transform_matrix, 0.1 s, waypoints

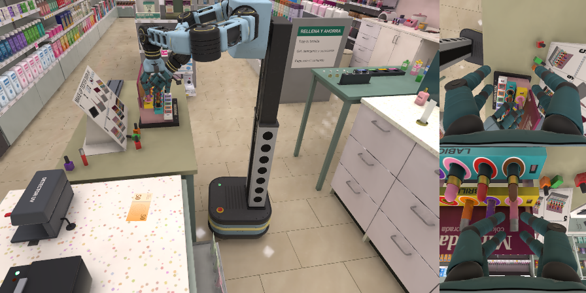R 497 85 1095, 70 10 -71, -16 99 -1, 23, tips 18 -20 131, 19 20 131, -19 20 131, -19 -20 131. L 432 254 1163, 0 -1 -100, 96 29 0, 69, tips 18 43 131, 19 -43 131, -19 -43 131, -19 42 131. Base. Camera 195 1294 1610, -3 -81 -58, -100 2 3
right matrix: -0.697 -0.155 0.701 0.497 -0.117 0.988 0.102 0.085 -0.708 -0.011 -0.706 1.095; gripper: 0.023; thumb: 0.018 -0.020 0.131; index: 0.019 0.020 0.131; middle: -0.019 0.020 0.131; ring: -0.019 -0.020 0.131
left matrix: -0.293 0.956 -0.001 0.432 0.956 0.293 -0.005 0.254 -0.005 -0.003 -1.000 1.163; gripper: 0.069; thumb: 0.018 0.043 0.131; index: 0.019 -0.043 0.131; middle: -0.019 -0.043 0.131; ring: -0.019 0.042 0.131
base: 0.000 0.000 0.000

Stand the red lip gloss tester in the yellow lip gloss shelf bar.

right matrix: -0.696 -0.154 0.701 0.462 -0.117 0.988 0.101 -0.030 -0.709 -0.012 -0.706 1.112; thumb: 0.018 -0.019 0.131
left matrix: -0.284 0.959 0.006 0.432 0.959 0.284 -0.005 0.254 -0.007 0.004 -1.000 1.162; ring: -0.019 0.043 0.131
